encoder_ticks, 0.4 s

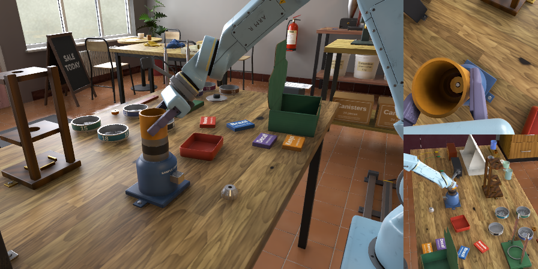R joints 20 23 23 111 58 31 70, 611 90 167, 52 54 -66, 71 -70 -1, 57. Torso joints 409. Camera 181 581 401, 48 -79 -39, -86 -51 -1
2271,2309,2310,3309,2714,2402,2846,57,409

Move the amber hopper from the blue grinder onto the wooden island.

2268,2305,2304,3303,2701,2409,2858,50,409
